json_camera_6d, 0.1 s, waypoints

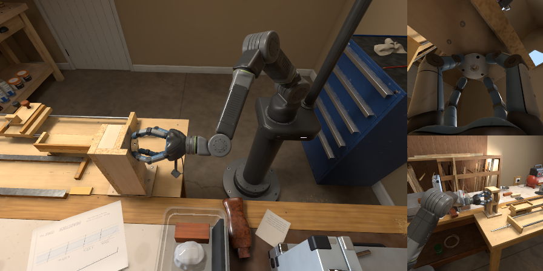R -202 27 623, -100 -2 2, 0 -65 -76, 58, tips 0 -37 147, 37 0 147, 0 37 146, -37 0 147. Camera 1560, 1 -65 -76
{"arm": {"position": [-0.202, 0.027, 0.623], "rotation": [-0.029, 0.762, -0.647, 0.004, -0.647, -0.763], "gripper": 0.058, "thumb": [0.000, -0.037, 0.147], "index": [0.037, 0.000, 0.147], "middle": [0.000, 0.037, 0.146], "ring": [-0.037, 0.000, 0.147]}}

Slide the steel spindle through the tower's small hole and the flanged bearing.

{"arm": {"position": [-0.182, 0.027, 0.623], "rotation": [-0.031, 0.761, -0.648, 0.003, -0.648, -0.762], "gripper": 0.059, "thumb": [0.000, -0.038, 0.147], "index": [0.037, 0.000, 0.147], "middle": [0.000, 0.038, 0.147], "ring": [-0.038, 0.001, 0.147]}}
